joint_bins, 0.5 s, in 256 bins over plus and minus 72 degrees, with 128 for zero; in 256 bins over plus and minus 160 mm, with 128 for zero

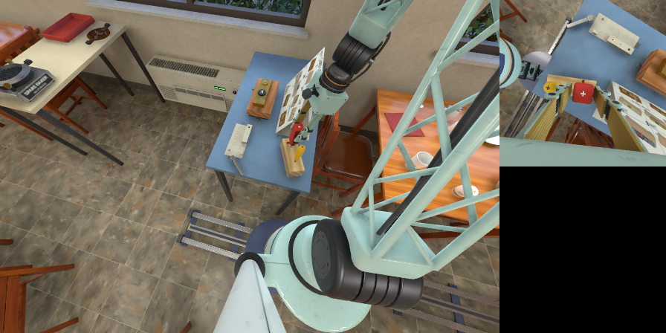R joints 4 27 139 33 21 -137, 510 29 194, -4 20 -98, 98 18 -1, 59. Torso joints 235. Base. Camera 41 214 792, 43 3 -90, 6 -100 0

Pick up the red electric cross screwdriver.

128 129 128 129 127 127 85 128 128 128 128
